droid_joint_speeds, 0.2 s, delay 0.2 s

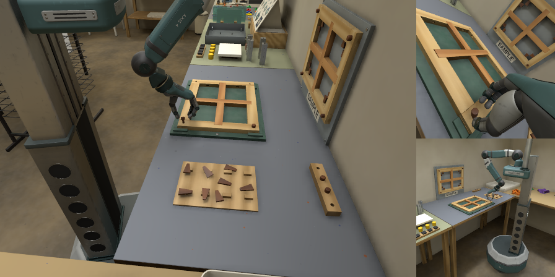R joints -4 87 135 -79 0, 302 33 864, 0 0 -100, 100 7 0, 28, tips 15 25 124, 24 69 125, 6 69 125. Torso joints 898. Base. Camera 255 -753 1366, 14 78 -62, 99 -17 1

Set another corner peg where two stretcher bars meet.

[0.00, 0.04, -0.12, 0.08, 0.01, 0.71, 0.000, 0.000, 0.000, 0.000, 0.000, 0.000, 0.000, 0.000, 0.000, 0.000, 0.000, 0.000, 0.00]
